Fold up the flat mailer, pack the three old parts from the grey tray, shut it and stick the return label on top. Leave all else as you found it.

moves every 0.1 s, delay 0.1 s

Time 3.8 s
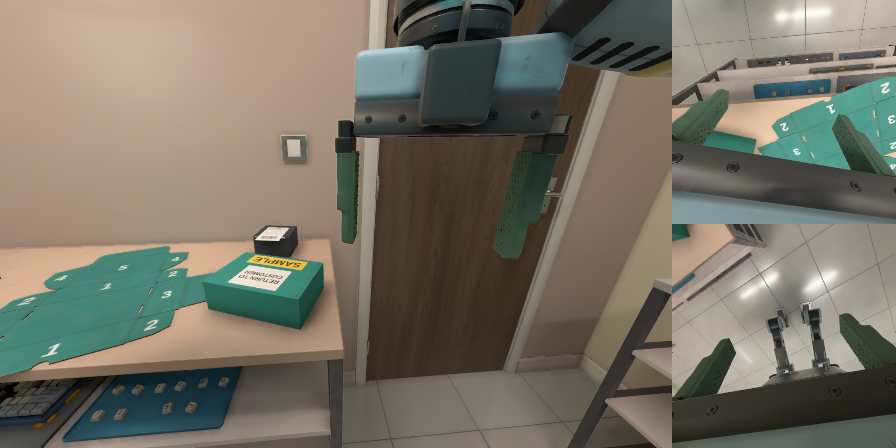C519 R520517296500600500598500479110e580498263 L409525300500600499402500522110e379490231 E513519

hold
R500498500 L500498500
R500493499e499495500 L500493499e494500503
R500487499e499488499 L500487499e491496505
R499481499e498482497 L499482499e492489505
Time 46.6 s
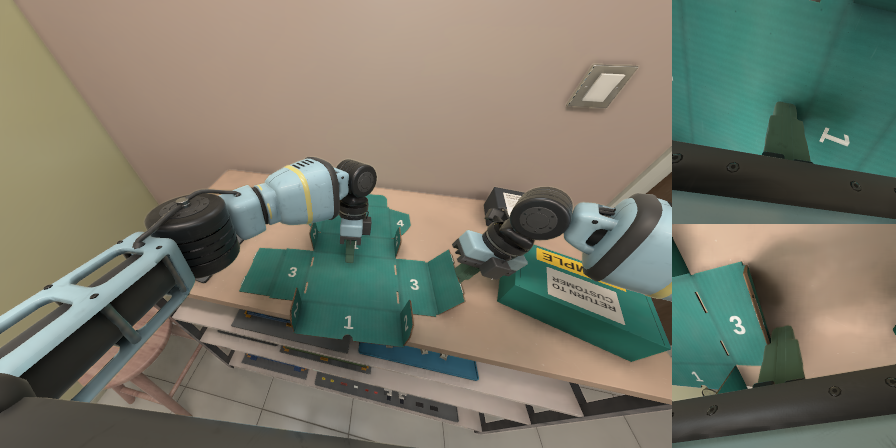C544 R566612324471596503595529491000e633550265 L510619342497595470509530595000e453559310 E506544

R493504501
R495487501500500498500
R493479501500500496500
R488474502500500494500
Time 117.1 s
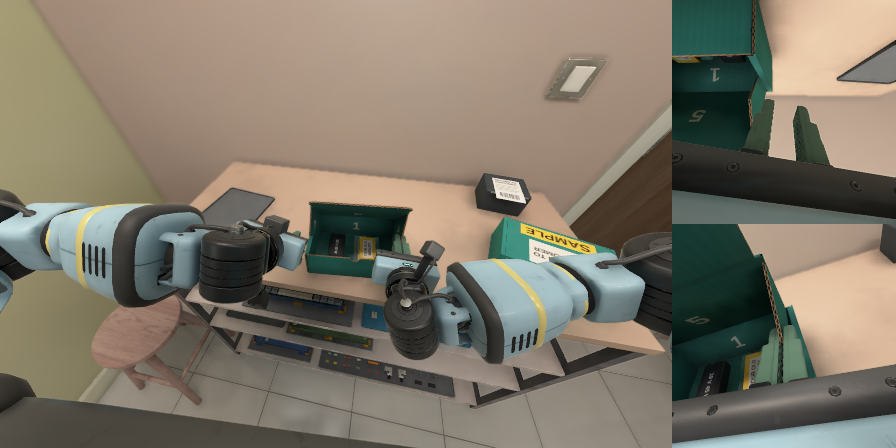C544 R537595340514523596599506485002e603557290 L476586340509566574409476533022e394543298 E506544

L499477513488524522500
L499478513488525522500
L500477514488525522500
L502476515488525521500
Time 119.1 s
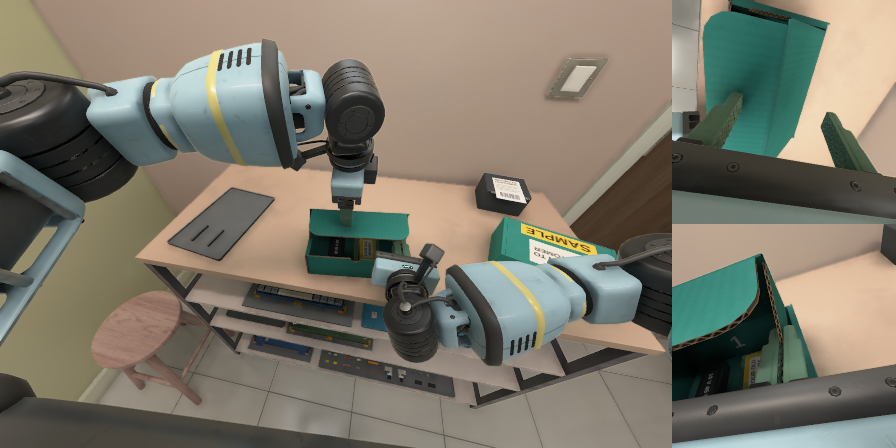C544 R537595340513522597599506485002e603558290 L508577345503595531509469595077e432526310 E506544

L500520504501500500460e501509502
L500509503500500499462e499505501
hold
hold
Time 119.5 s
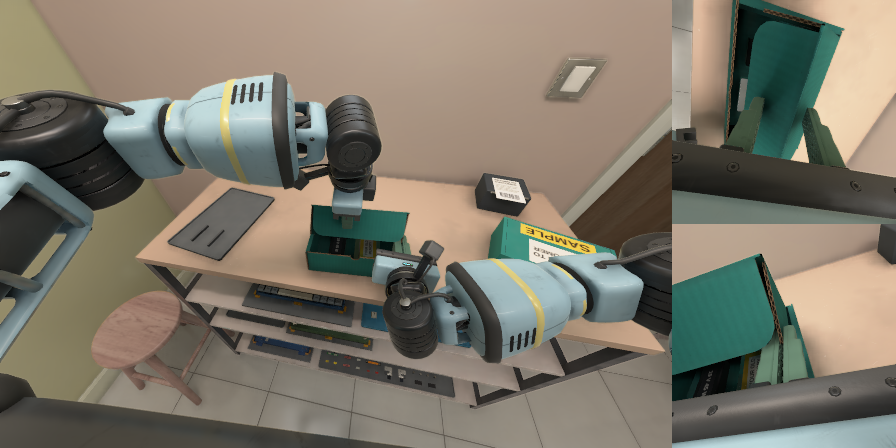C544 R538595340515523596598505483002e603557290 L509582346503595532509468594038e432527310 E506544

hold
hold
hold
R498498499501499501520
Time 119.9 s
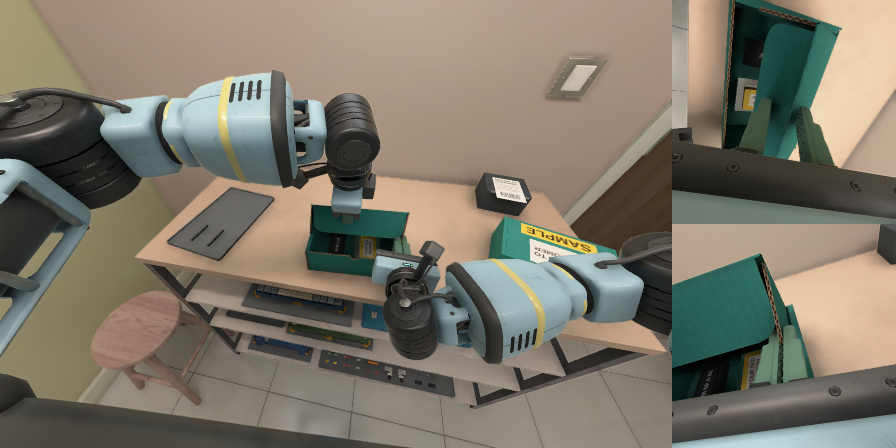C544 R538595340515523596599505484002e603557290 L509582346503594533509467594027e432527310 E506544

hold
hold
hold
R494497500
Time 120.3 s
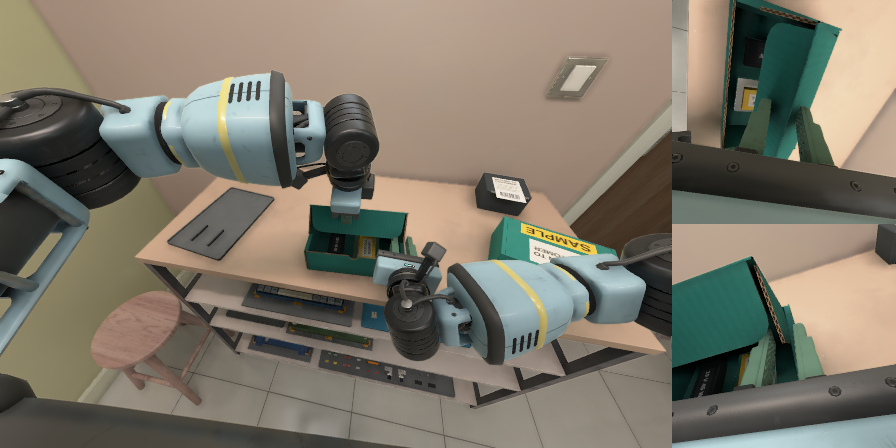C544 R538595340515523596598505483020e604557289 L508582347503594533508467594027e432527310 E506544

R494495492500500500500
R493493483
R492492479501501501500
R494492481500500501500e493499503
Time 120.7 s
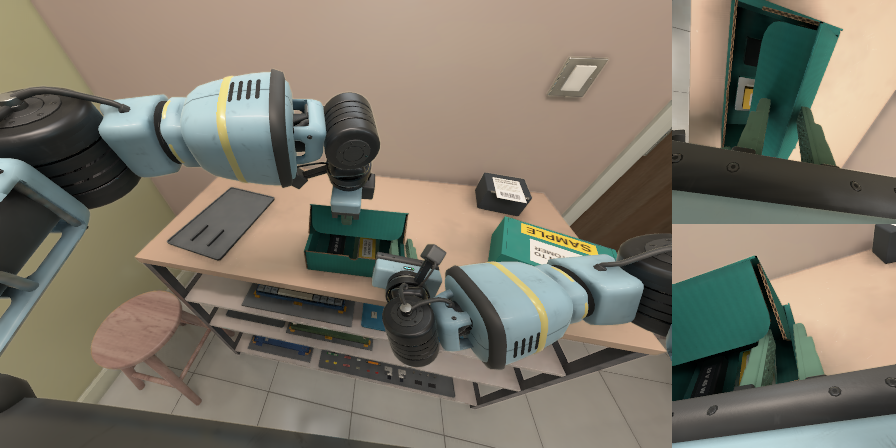C544 R538594335516524596598505482021e602559290 L508581346503595532509468594030e432527310 E506544

R503491489493497498500
R514490496484493494500 L501510504502499500500
R523490500478492492500 L500518502509500499500
R526493500475490490500e537464477 L499523498516502498500
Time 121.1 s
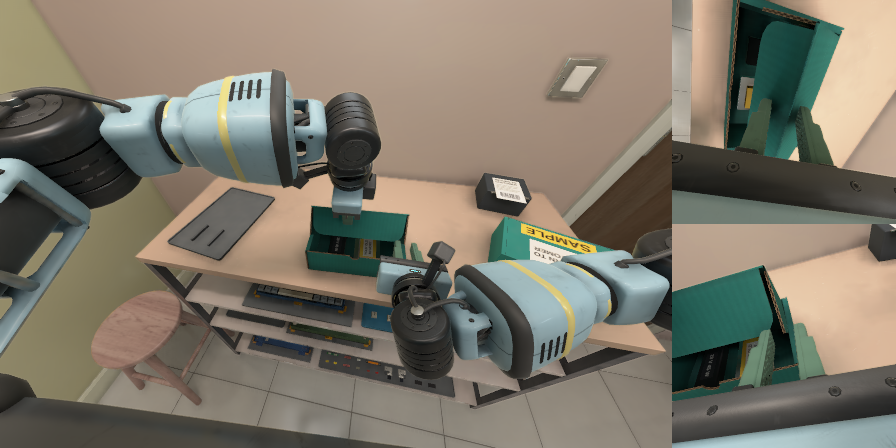C544 R541590332513538591599496487022e611550286 L509583346503594535509465593027e432528310 E506544

R526493502477487487500e533462475 L498527496519502498500
R526494503480485483500 L498527495516501498500
R525496505484482480500 L498523494505500499500
R524496507488479478500 L498517494494500501506
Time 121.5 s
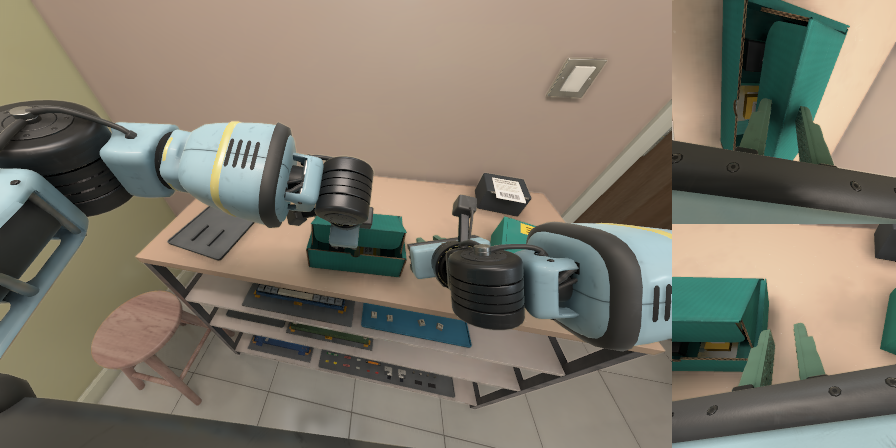C544 R552588332508563577596473512022e624536276 L509593343507583555510444582027e430532311 E506544

R525497508490477476500 L498512494485500503500
R526498509490477476504 L498508493479500503513
R531498512491478476500e512483482 L498504492476500503500
R536498516492479476500e510485482 L497504491477500503521e502502500
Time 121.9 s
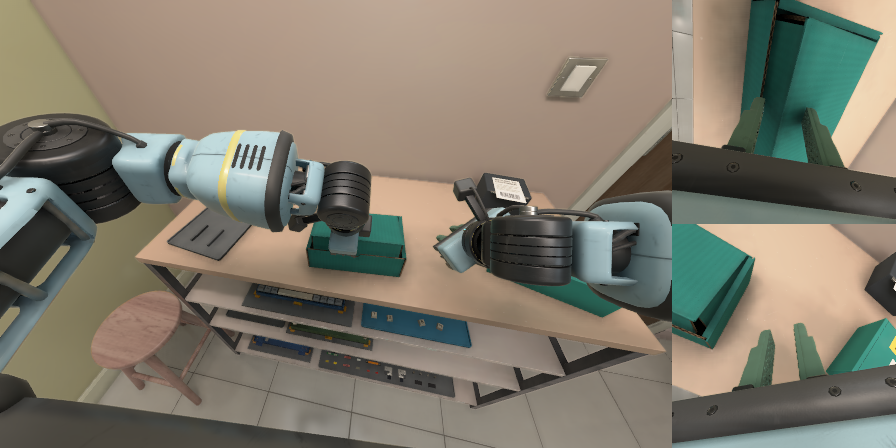C544 R563586336507571570572448546026e630529267 L508597340504594535511465593043e431534311 E506544

R541500521493484480500e509491485 L498509490479500503500e508510502
R545503525495490486500e508499487 L499514491483500503513e507515502
R546502529498494490500e507501490 L499516495487500502500e508513502
R545503530499497492506 L499516498490500502500
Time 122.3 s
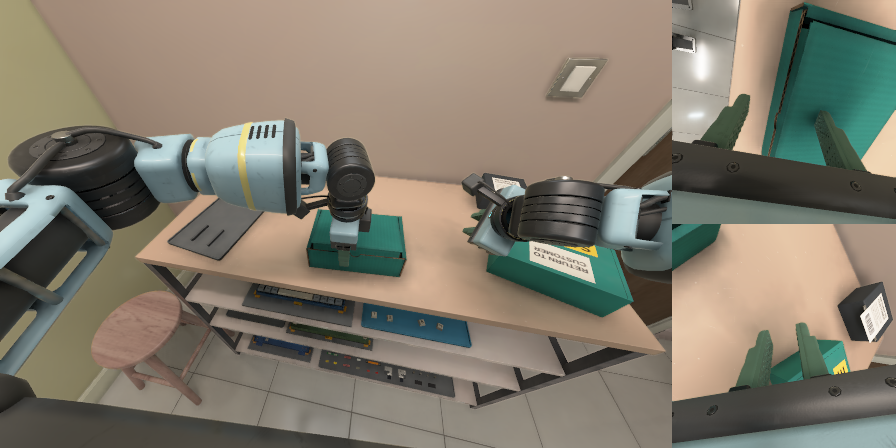C544 R581586346511574566545437563026e634527261 L508600336501600507512493599070e434538312 E506544

R544504529499498492500 L499511499
R545504529500498493500 L500504499498500500500
R545504529500497493500
R545504529500497493500e496500506
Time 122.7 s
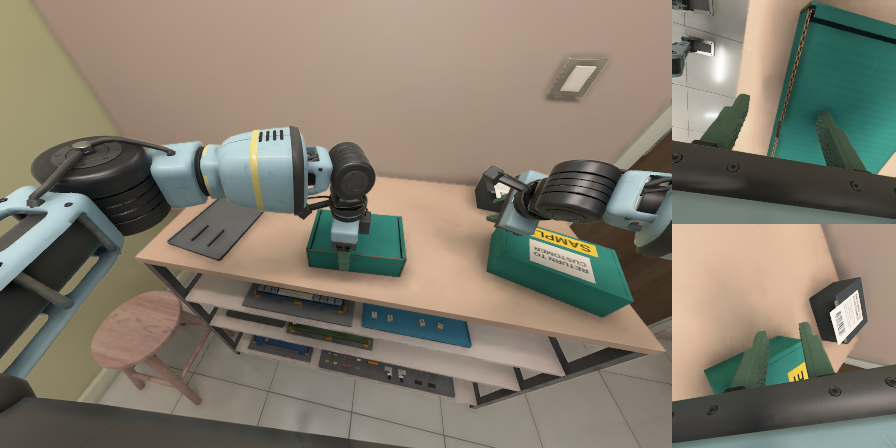C544 R601588359517573566535433565032e634529261 L508603336500600501512499599070e435539312 E506544

R543504529499498493500 L499505499
R542502528500498493500
R534503523500498494500
R525502517500499496500
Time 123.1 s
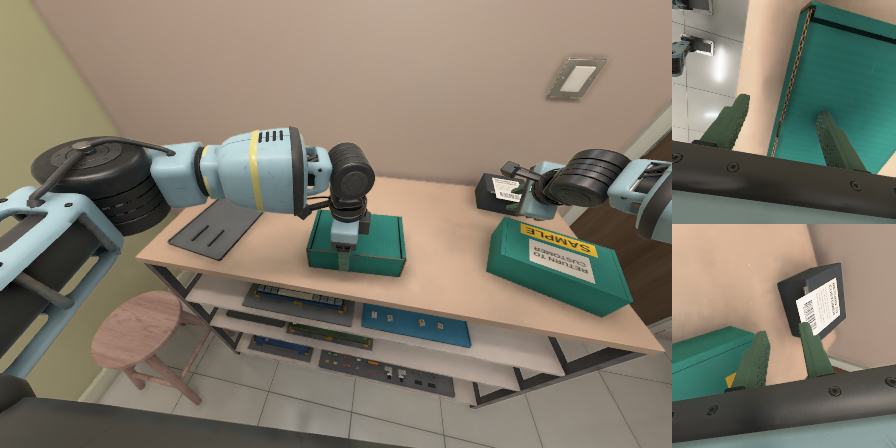C544 R619589372522571567526430566032e632530265 L508603336500600501512498599070e434540312 E506544

R513501509
R504500503500500499500
hold
hold
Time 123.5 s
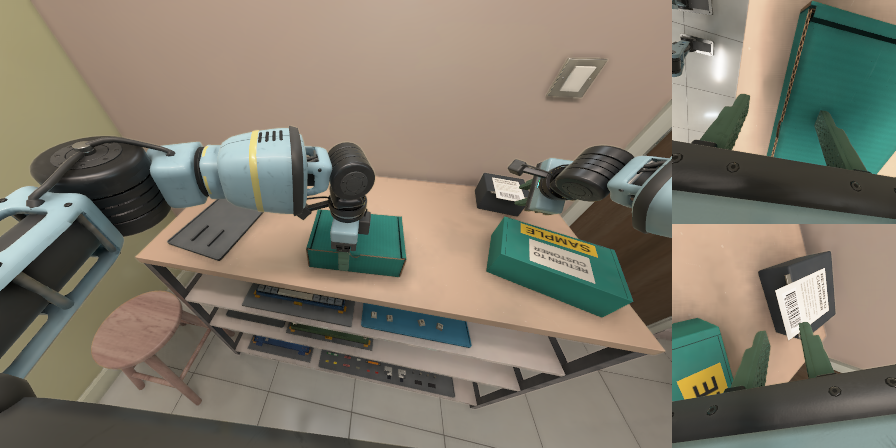C544 R624590375523571567523429567032e631531266 L508603336500600502512498599070e434540312 E506544

hold
R503509505 L500496506
R505517509 L498487514498499501488
R507522511500499500500 L492482522500499500500
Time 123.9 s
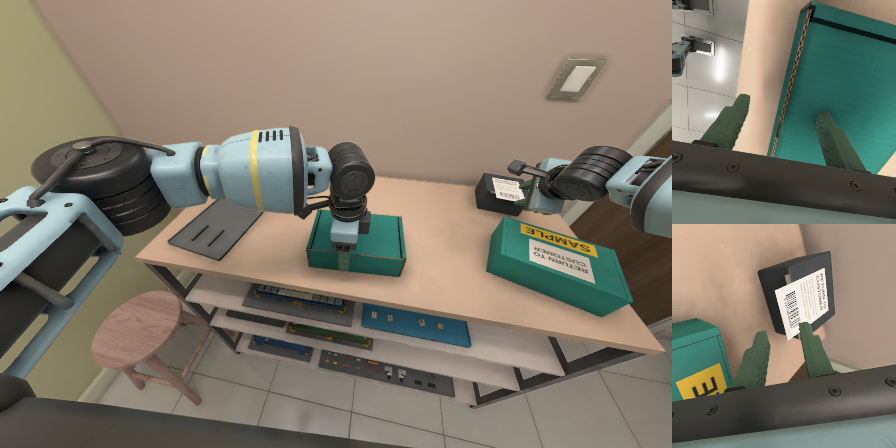C544 R625592376524571567523429567032e630533268 L508602337500600501512499599070e435539312 E506544

R507521512 L483484525501500500480
R507516513 L470489529502500500500
R505508515 L464492531502500500488
R505504515e488503513 L466495528e480496497
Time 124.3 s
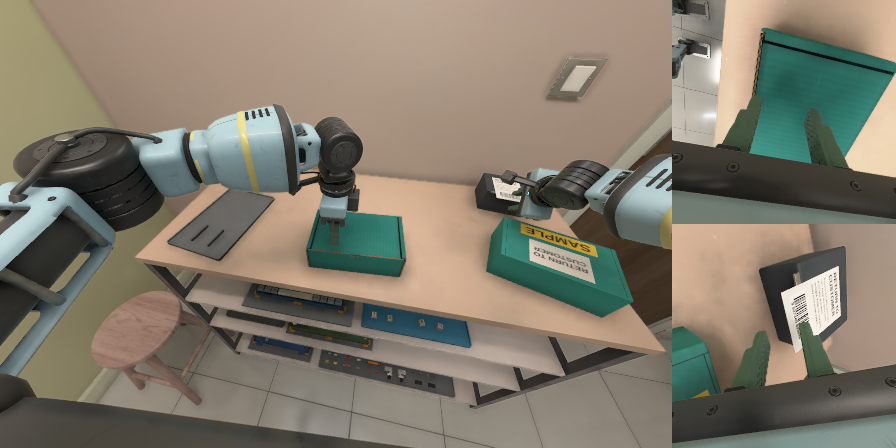C544 R627600382523571567523429567032e626537273 L498596348500600502511498599039e429537311 E506544

R505502514 L475497521501500500500
R504501508 L487498511
L496500503501500500500
R500500500
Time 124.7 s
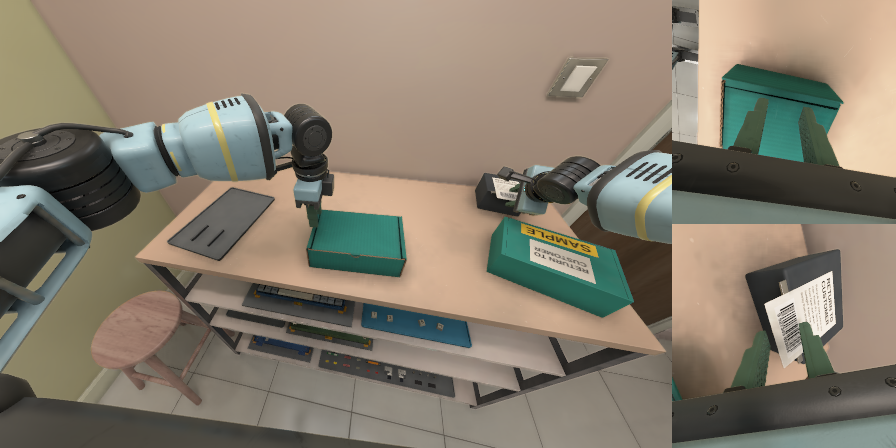C544 R629600386523570567523429567032e623538276 L489594356500600503512497599034e425536310 E506544

L500500499500500500488
hold
hold
hold
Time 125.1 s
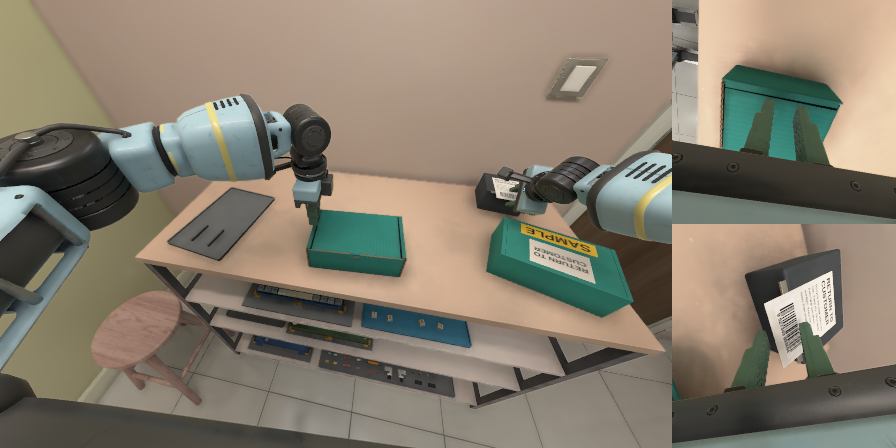C544 R629600387523570567523429567032e623538276 L489594355500600503512497599022e425536310 E506544

R500500500500500500484
R501497501
R501493503499500500468
R501490504
R502491506 L501501501
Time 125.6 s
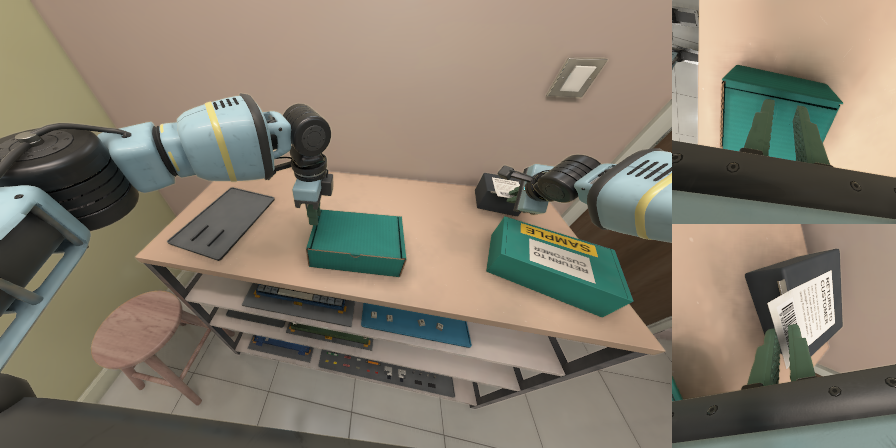C544 R629597387523571567523429567002e623537277 L489594356500600503512497599022e425536311 E506544

R500502502
R500502501
R500495500
R500487500
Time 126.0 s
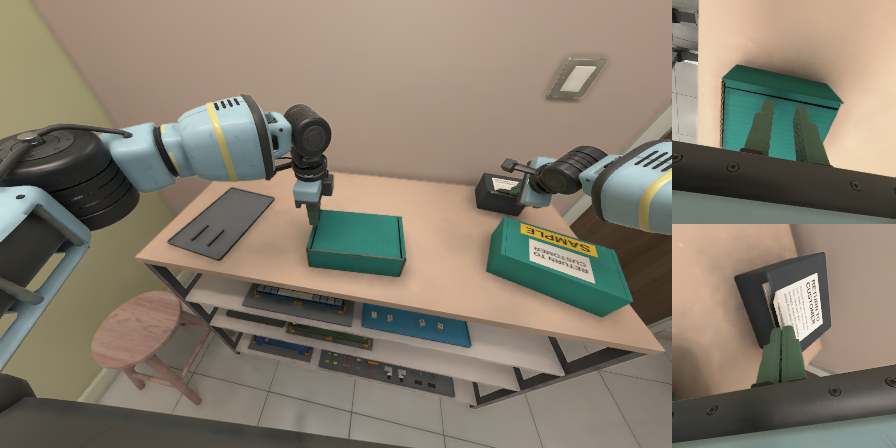C544 R630595388523571567523429567000e623536277 L489595355500600503512497599022e425536310 E506544

R499477499
R499472498501500500500 L499499499
R499471498e502486495
R499468498e501482496
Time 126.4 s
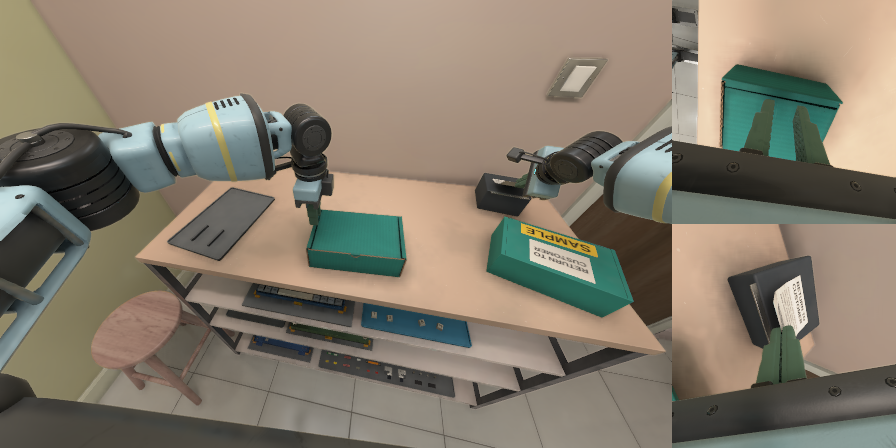C544 R629586388523571567523429567000e624532275 L489594356500600503512497599022e425536311 E506544

R499470498
R500477497
R500487499
hold
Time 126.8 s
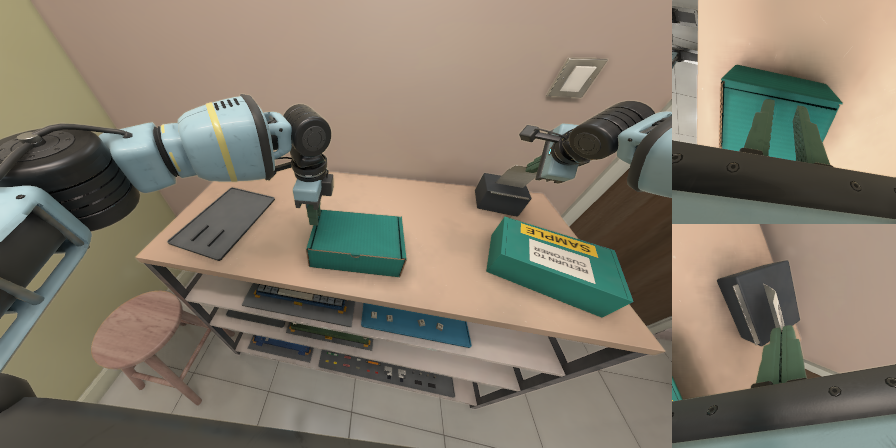C544 R629574387523571567523429567000e624527273 L489595356500600503512497599022e425536310 E506544

hold
R500500500
R498500499500498500500
R486499497500492500500
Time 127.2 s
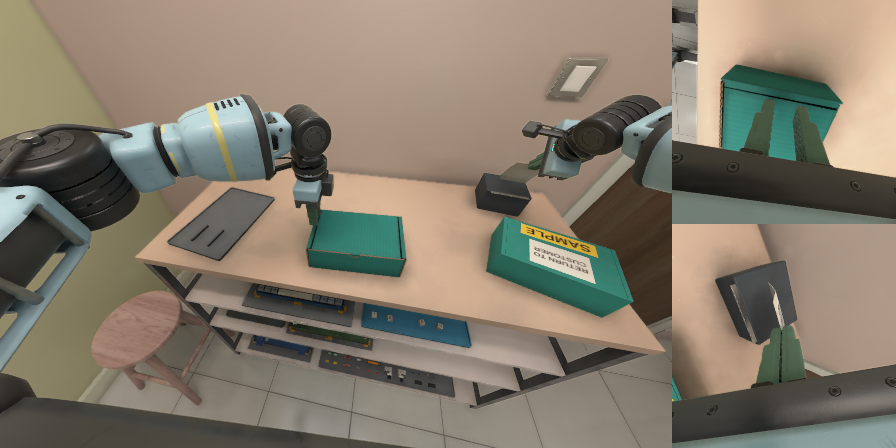C544 R629574387523571567523429567000e624527273 L489595356500600503512497599022e425536310 E506544

R471499494500485500500
R458498491500478500500
R451499488500474500500e510501488
R447499487500472501500e508502491
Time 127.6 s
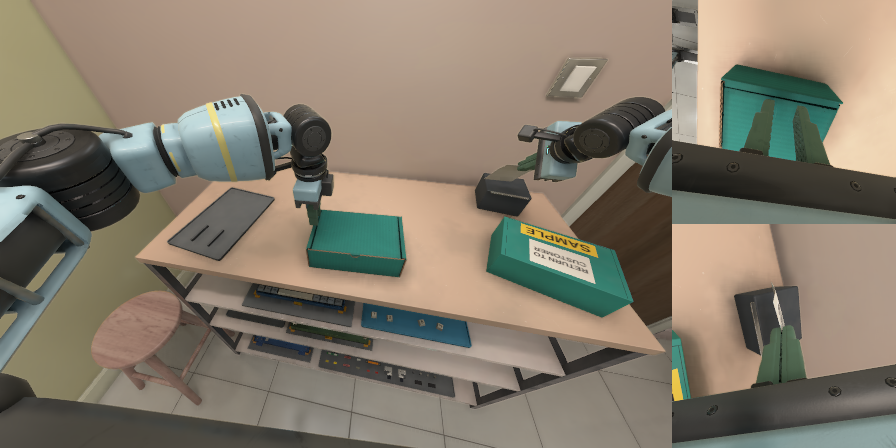C544 R615574383505571571505429571000e628527268 L489595356500600503512497599022e425536310 E506544

R446498487500472500500e505503494
R446498486500471500500e503505498
R446499485499471500500e501507501
R446499485500472501500e498508505
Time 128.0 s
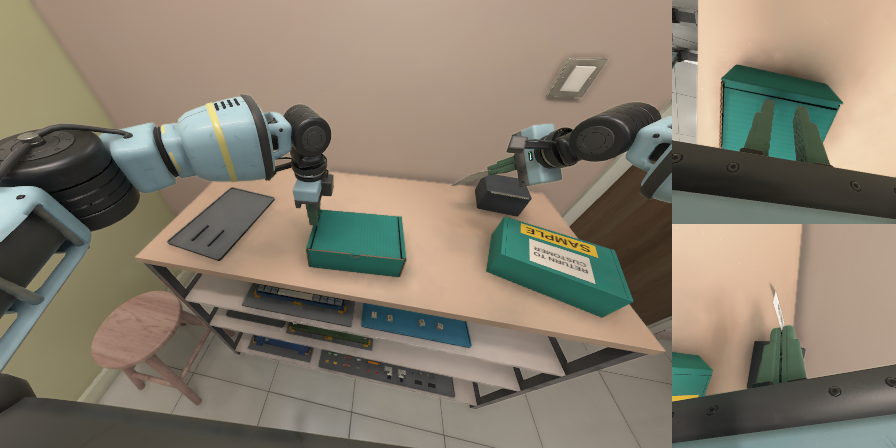C544 R592573377476571567475429566000e630529267 L489595356500600503512497599022e425536310 E506544

R445500484500472501500e495508509
R444499484500473500500
R445501483500475500500
R445502483500477500500
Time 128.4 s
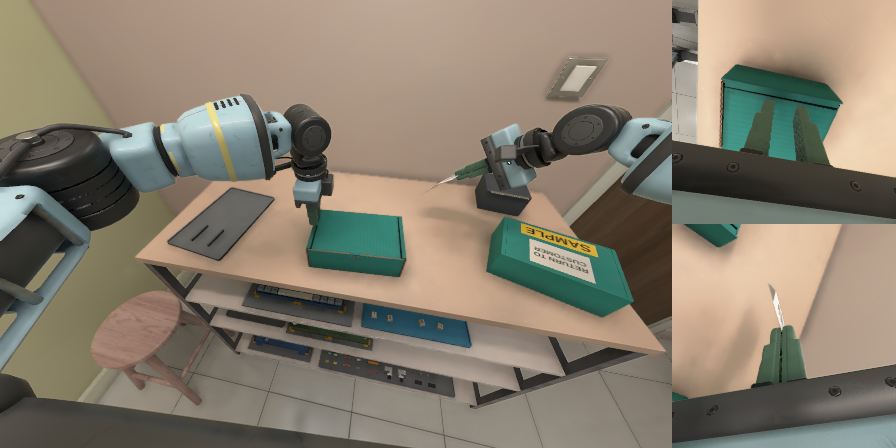C544 R568573370452571552452429552000e627532272 L489594355500600503512497599022e425536310 E506544

R446502483500478500500e486506516
R446502483500479500500e482503519
R447502483500480500500e480504520
R447503483500480501500e479505519
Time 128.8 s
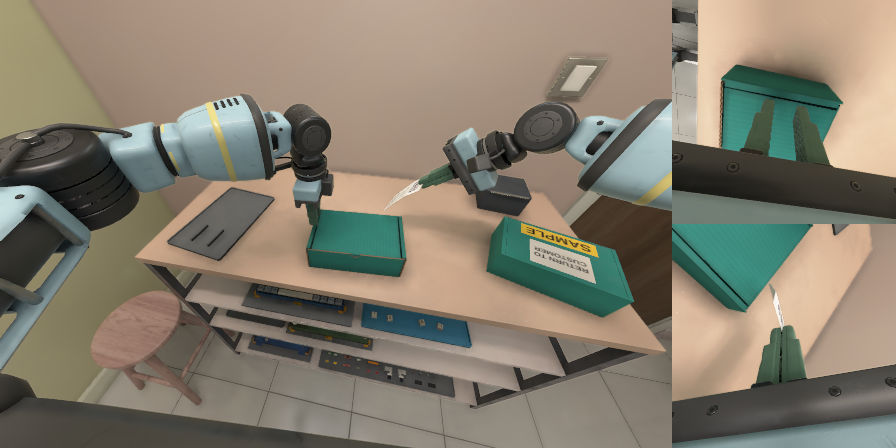C544 R545573362438571534437429533000e620535279 L489594356500600503512497599022e425536310 E506544

R447504482499480501500e476507520
R449502483500481500500e474506520
R455505485500482500500e474506518
R472514490500488500500
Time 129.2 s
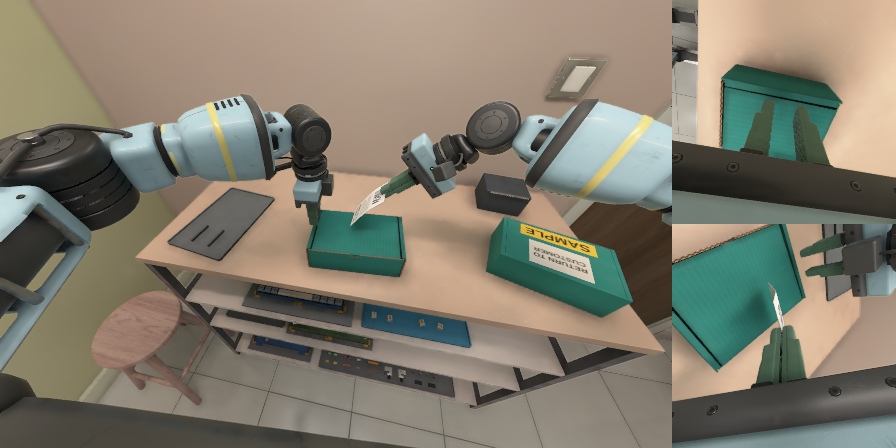C544 R523575354431571514431429514000e609537287 L489595356500600503512497599022e425536310 E506544

R491523495500495500500 L502500500
R506529497500498500500 L510504499
R513527498 L520506498
R514526498 L526508497
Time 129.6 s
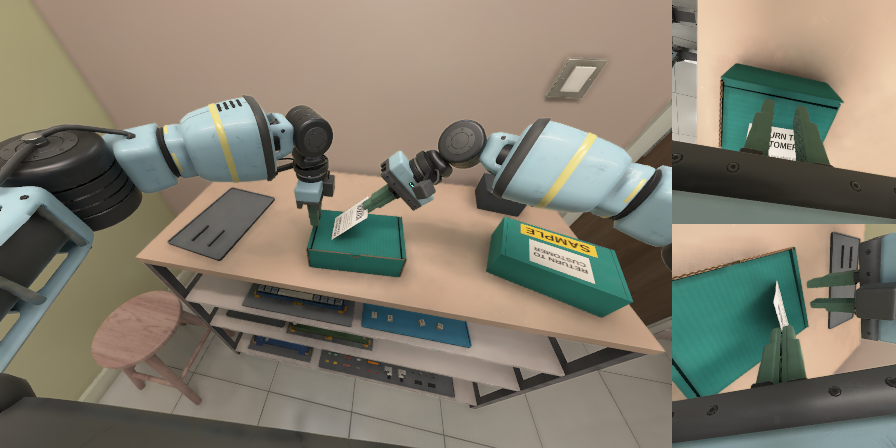C544 R520585352430571508430429508000e609544288 L492596355500600503512497599022e429537311 E506544

R511524498e506510497 L527509497
R507521499 L525510498
R504517500 L521511498
R503510500 L512513499
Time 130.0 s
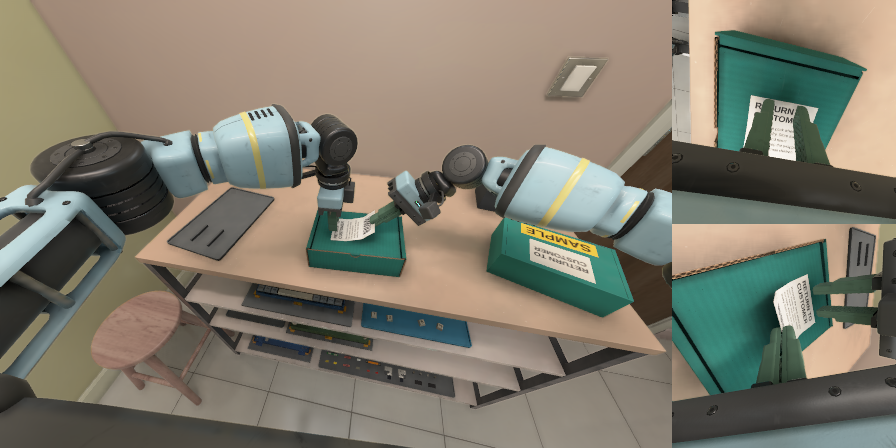C544 R524594351430571508430429508000e611548286 L503599354500600503512497599022e438540312 E506544

L504515500e504504500
L500510500
L501507500
L504500500
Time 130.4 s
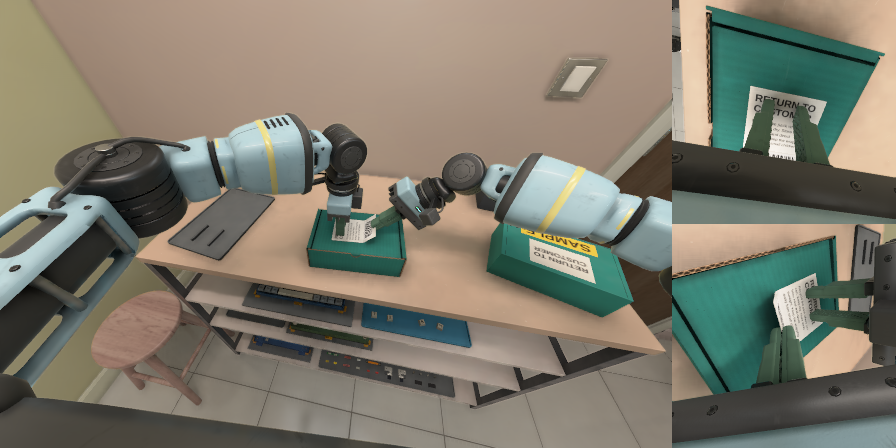C544 R524596352430571510430429507000e611549286 L505602354500600504512496599022e440540312 E506544

L509493499
L516493498
R500500500 L519498497
L514508498
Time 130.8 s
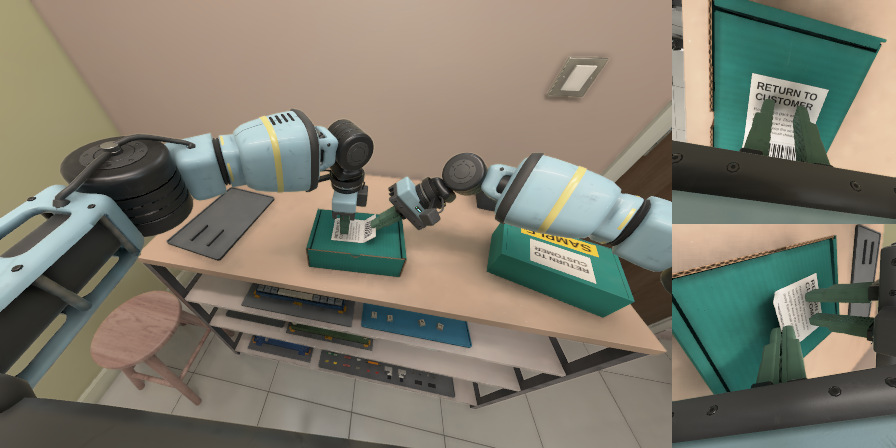C544 R524596351430571509430429508000e611548286 L510600353500600503512497599022e445540312 E506544

R500500500499500500516 L505513500
L500510501
hold
hold
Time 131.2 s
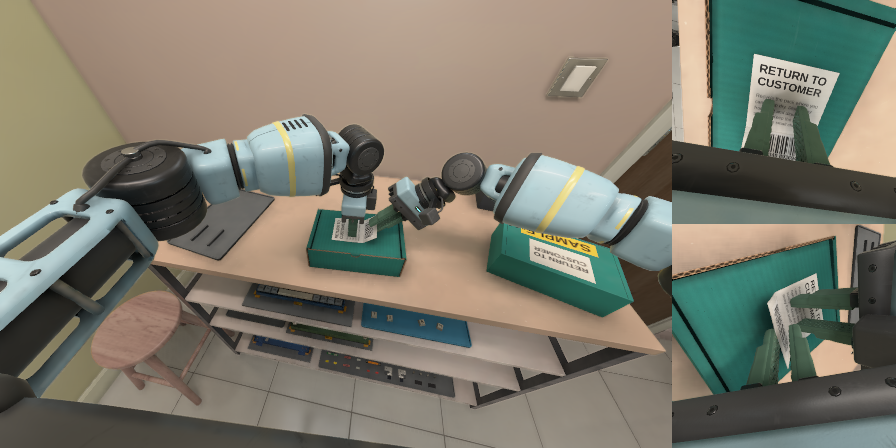C544 R524596351430571509430429508016e611549287 L512602353500600503512497599022e447541312 E506544

R502499500
R509493500
R516486499 L500507500
R523481498 L503499500
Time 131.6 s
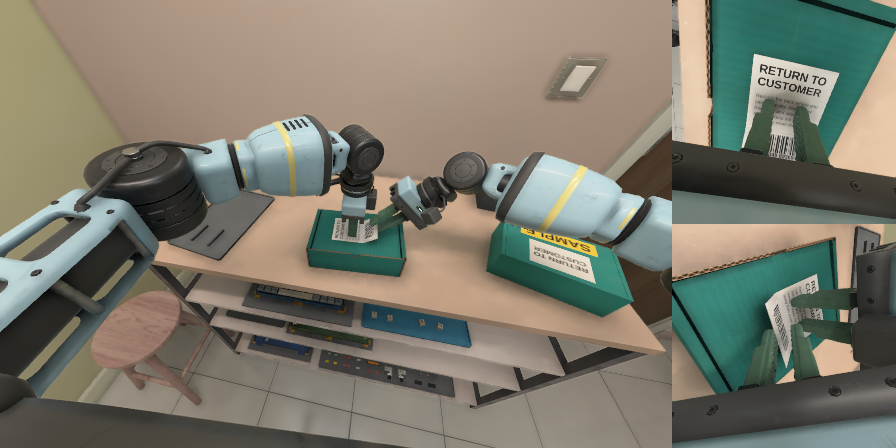C544 R527594351430571508430429508016e613548285 L512602353500600503512497599022e447541312 E506544

R527479498500500500506e516488488 L508493499
R532476496e517486486 L516492498
R535473495e518488484 L519498497
R536473495e517490484 L514508498
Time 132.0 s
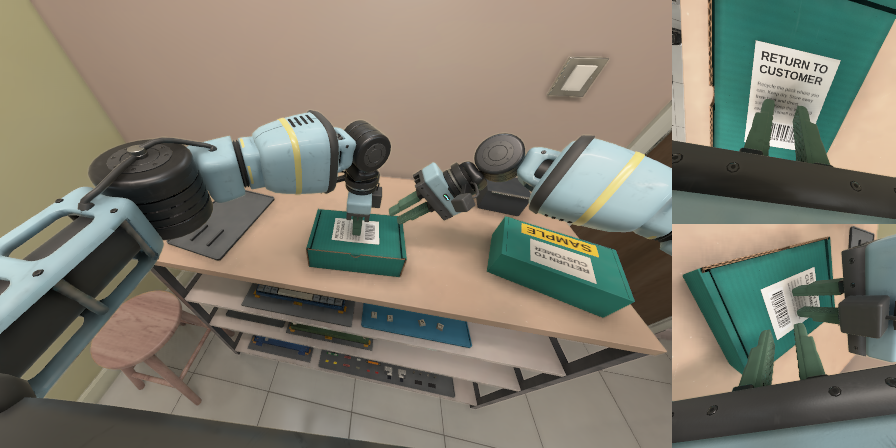C544 R539584350430571509430429508022e621543279 L517600353500600503512497599022e452541311 E506544

R535476495500500500508e515491486 L505515500
R529478497 L500509501
R521486498 L500507500
R511493500 L503500500
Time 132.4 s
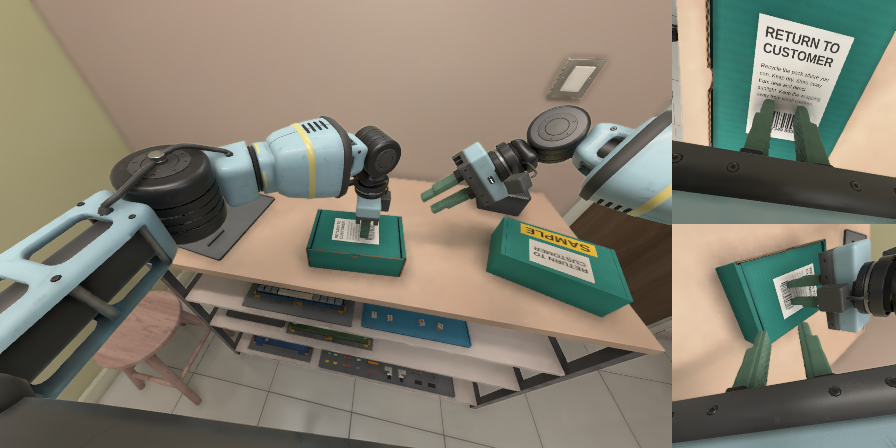C544 R553574348430571509430429508030e626540274 L520602353500600503512497599022e454542311 E506544

L507493500
L515493499
L519498497
L514508498
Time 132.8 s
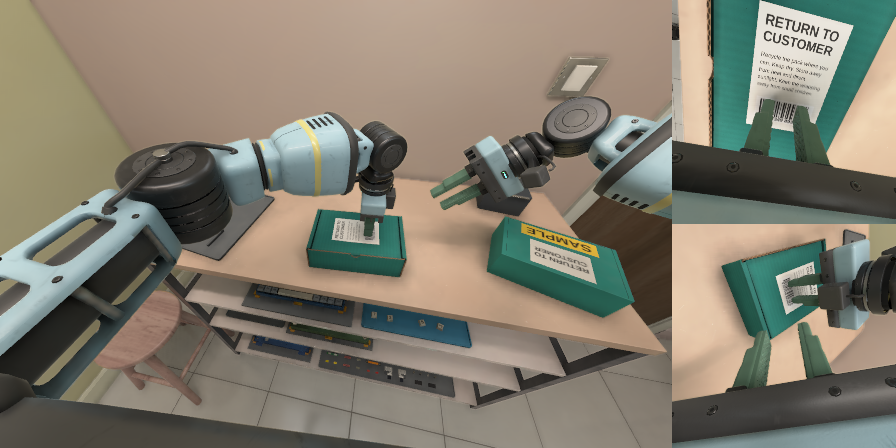C544 R554573348430571509430429508030e627539273 L524600352500600503512497599022e460541309 E506544

L505513500
L500510500e501502500
L499506500
L498497501
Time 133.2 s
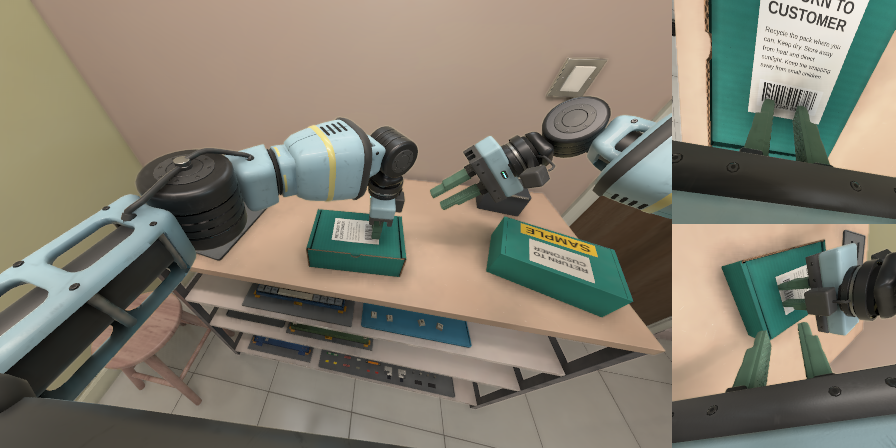C544 R554573348430571509430429508030e627540273 L527602352500600503512497599021e461542309 E506544

L495485501
L489474501
L481471500
L470475499
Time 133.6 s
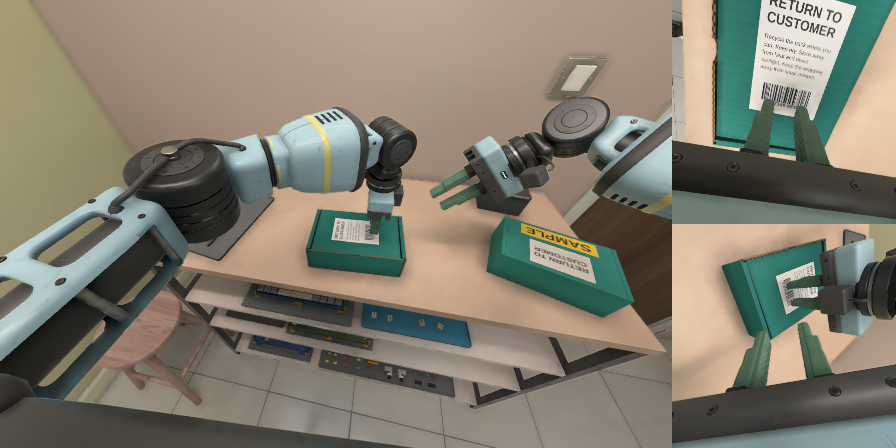C544 R554573348430571509430429508030e626539273 L523595352500600503512497599022e456537310 E506544

L460480500499500500506e458485504
L455483500498500500500
L454483500498500501509
L455484499
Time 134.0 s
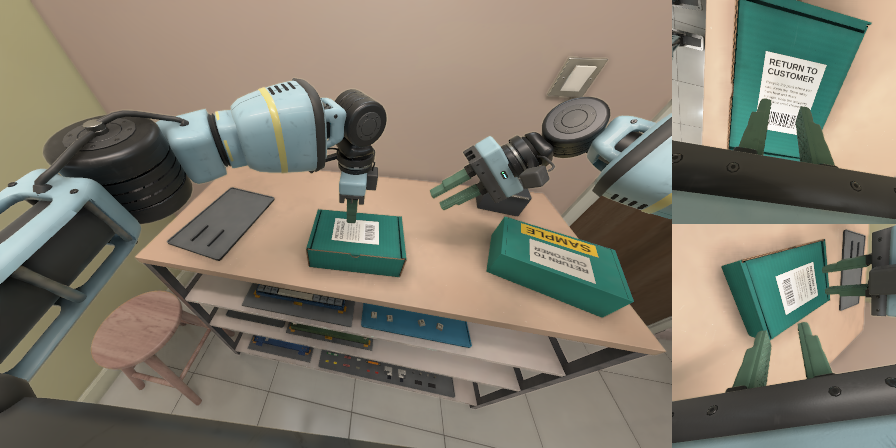C544 R554573348430571509430429508030e626540273 L506586351500600502512498599032e437532311 E506544

L458484499499500500505
L465487500498500500500e470493495
L475491500498500500504e479493495
L487495500
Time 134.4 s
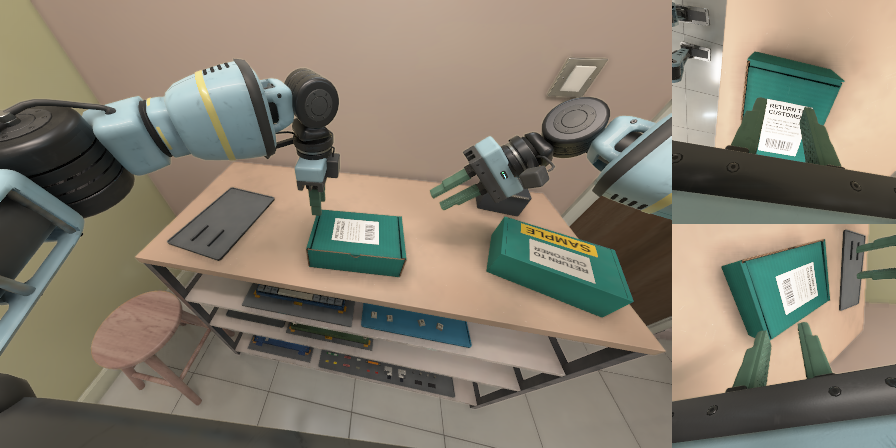C544 R554573348430571509430429508030e627540273 L490580351500600500512500599041e424530309 E506544

L496499500500500501500
hold
hold
hold
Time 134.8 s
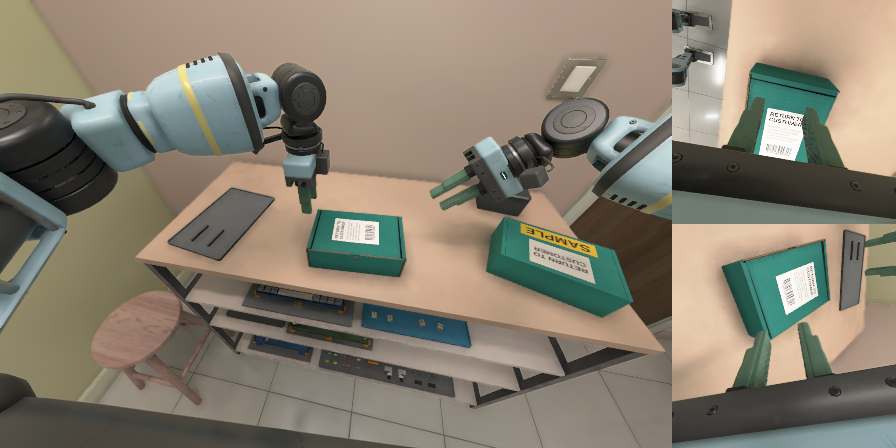C544 R554573348430571509430429508030e626540273 L487579351500600500512500599040e423529309 E506544

L507508501
L515516503501500500500
L523525505
L527529506502500499490
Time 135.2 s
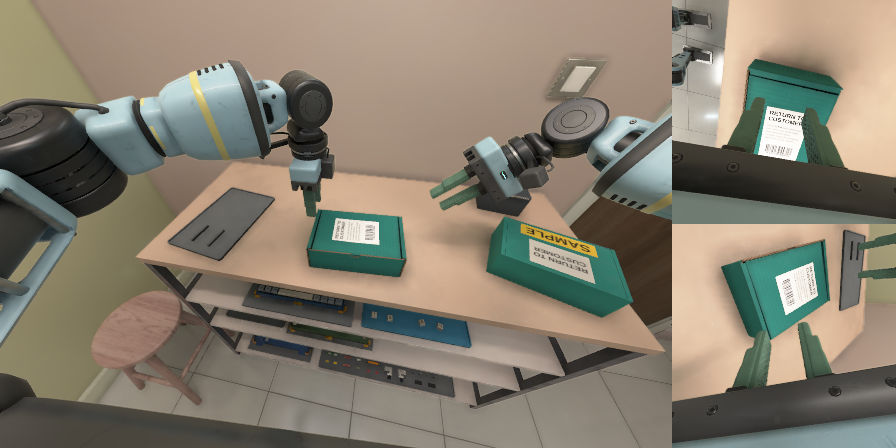C544 R554573348430571509430429508030e626540273 L492584352499600501512499599040e429532310 E506544

L527531506502500499500
L524530505502500499500
L516527503
L508522501e508508501
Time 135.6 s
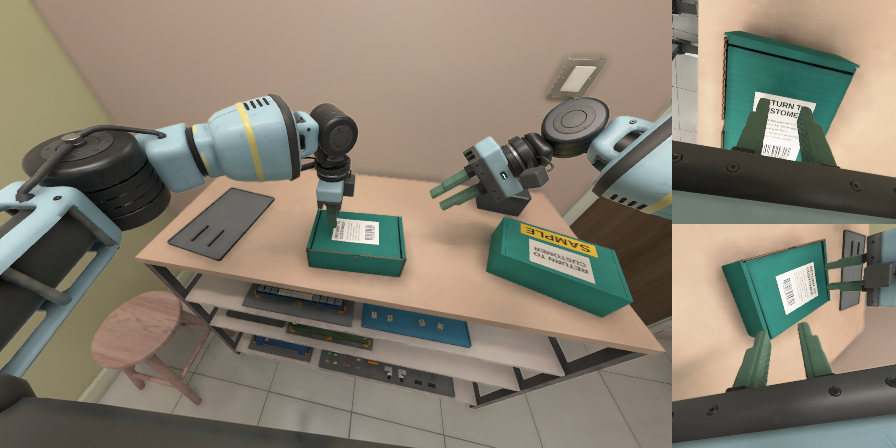C544 R554573348430571509430429508030e626540273 L502597354500600503512497599030e437540312 E506544

L503518500
L501514500
L500509500
hold
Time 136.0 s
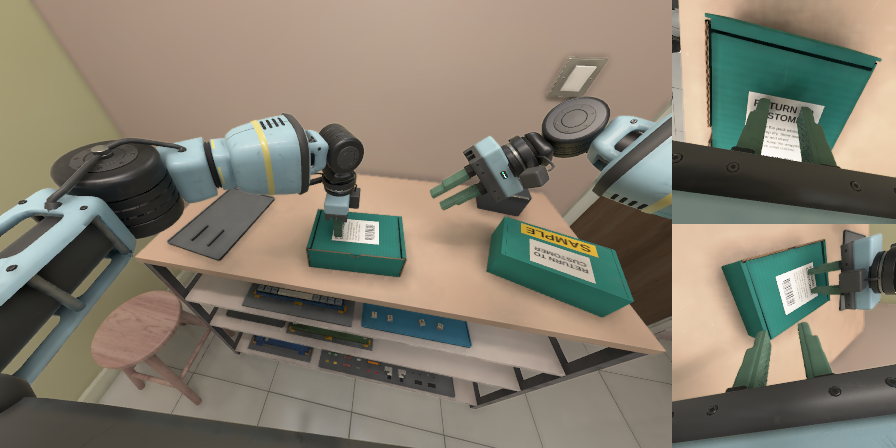C544 R554573348430571509430429508030e627540273 L504602355501600504512496599030e439541312 E506544

hold
L500507500
L499497500
L498486499
